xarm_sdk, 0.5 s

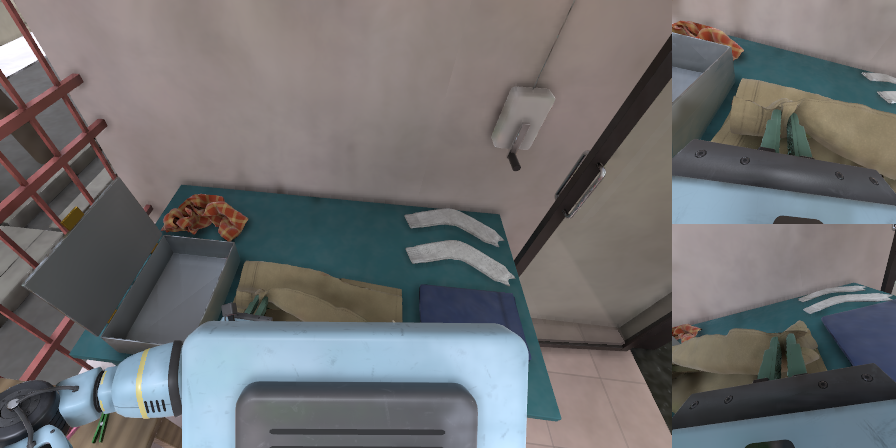R 534 -37 852, 99 1 -16, 1 -100 -1, 9. L 606 270 812, 93 0 -38, 0 -100 0, 11. Base. Camera 216 31 1569, 67 9 -74, 15 -99 2
right.set_servo_cartesian([534.5, -36.8, 852.3, -175.5, -80.7, -3.7])
right.set_gripper_position(72)
left.set_servo_cartesian([606.4, 270.4, 812.0, 179.5, -68.0, 0.6])
left.set_gripper_position(82)
base.move(0.0, 0.0, 0.0)

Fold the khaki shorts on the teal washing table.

right.set_servo_cartesian([497.4, -37.7, 805.0, -177.3, -82.0, -2.0])
right.set_gripper_position(41)
left.set_servo_cartesian([587.8, 270.7, 789.9, 179.0, -64.0, 0.9])
left.set_gripper_position(54)
base.move(0.1, 0.0, 0.0)
